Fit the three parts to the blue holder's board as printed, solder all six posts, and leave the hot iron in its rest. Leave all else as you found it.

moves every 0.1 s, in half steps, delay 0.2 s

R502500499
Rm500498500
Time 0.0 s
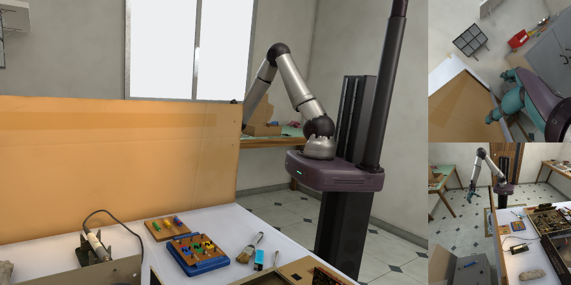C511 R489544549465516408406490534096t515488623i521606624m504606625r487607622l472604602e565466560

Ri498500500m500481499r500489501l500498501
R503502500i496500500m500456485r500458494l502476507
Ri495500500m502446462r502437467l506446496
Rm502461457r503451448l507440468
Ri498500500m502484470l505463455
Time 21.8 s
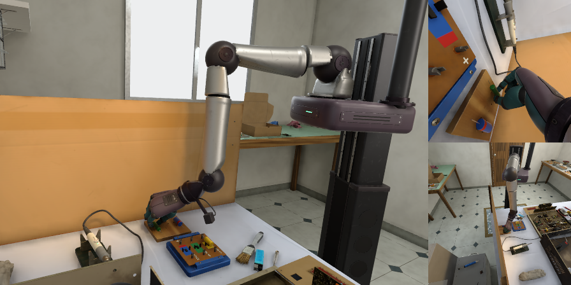C511 R462609459466579550414495450001t513535625i516559626m507544573r490540564l479539558e505482468

Rm500500497l501501498
Rm500500497r500500497l500500498
Rm500500497l500500498
R504500502m500500497r500501497l500500498
R504482502
R506460498m500500497l500501498
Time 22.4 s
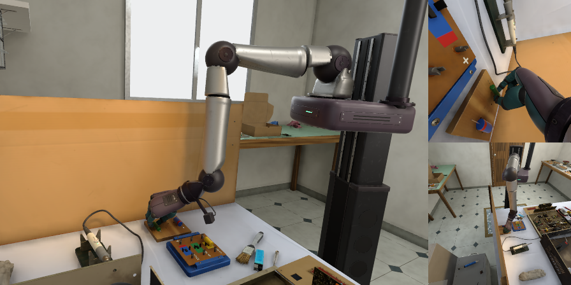C511 R462609459466579550414495450001t513535624i516558625m507544567r490540559l479540554e505482468

R520438484t501507498i501494498m500501498r499501499l500501499e502438499
R541434468500500497500t501506499i501496499m499500500r499501500l500501500e505432491
R563446450m500500503r500501502l500500502
R577466436502500496500i501495499r500500502
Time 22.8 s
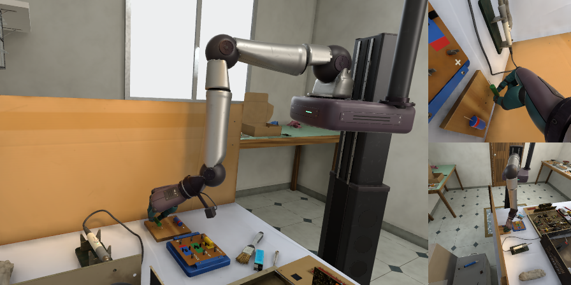C511 R463603458466580550414495450001t514535624i516558625m507544564r490541557l479541552e505476468

R586484429t501507498i501493498
R590496426503500498500t500505498i500494498r500500501l501500501
R591502428503498498500m500499501r500500501
R586508429502498496500e519516444
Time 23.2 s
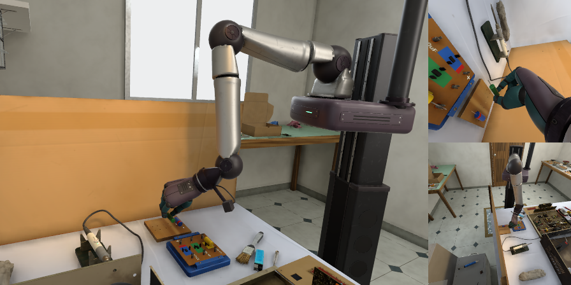C511 R475595447467580550414497449001t514535625i516559626m507544566r490542559l478541553e507469461

R574516442502500496500i501495499e517522454
R556524455e513528464
R533520474502500499500
R515510490
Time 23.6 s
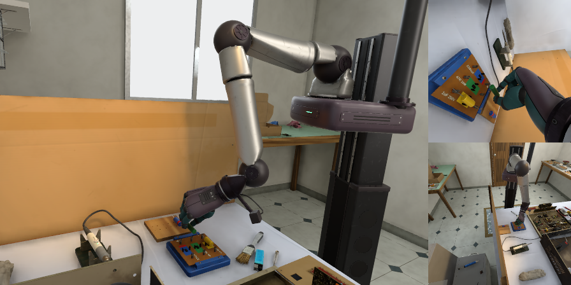C511 R491596434469580551414499449001t513535624i516558625m507543567r490542560l479541554e511472450

R504504499
hold
hold
hold
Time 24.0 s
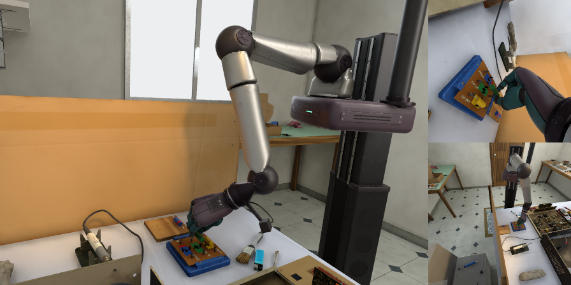C511 R495598431469580552414500449001t513535624i516558626m507543567r490542560l479541554e512475447

hold
R500512503499502498500
R500522503499506498500
R500528503
R501526502
R503522500
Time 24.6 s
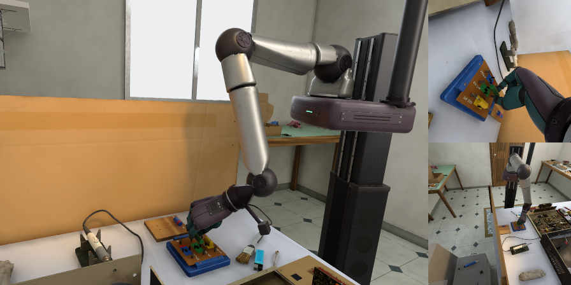C511 R495601431471580552413501451001t513535624i516558626m507543567r490542560l479541554e512476447

R503518500498500501500t500504499i500496499
R501512502t500501500i500499500
Rt500499500i500501500
Rt501497500i500503500
